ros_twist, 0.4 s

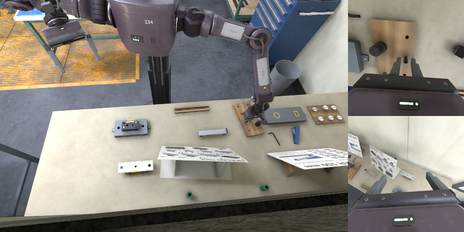R 451 -125 1477, 57 49 -65, 69 -72 7, 110. L 241 661 903, -1 0 -100, 36 -93 0, 27. Base. Camera 836 254 1922, -47 -6 -88, -16 99 2

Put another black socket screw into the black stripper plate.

right_twist: {linear: {x: 0.000, y: 0.000, z: 0.000}, angular: {x: 0.00, y: 0.00, z: 0.00}}
right_gripper: {position: 0.110}
left_twist: {linear: {x: 0.000, y: 0.001, z: 0.002}, angular: {x: 0.00, y: 0.00, z: 0.00}}
left_gripper: {position: 0.000}
cmd_vel: {linear: {x: 0.000, y: 0.000}, angular: {z: 0.000}}
